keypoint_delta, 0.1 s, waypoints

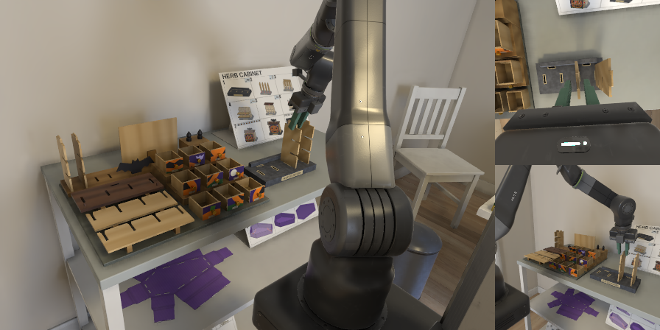R 185 376 1052, -21 94 27, 78 0 62, 24. Base. Camera 547, 3 45 89, 100 -7 0

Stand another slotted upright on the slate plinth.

R499464492500500502500500501 B500500500
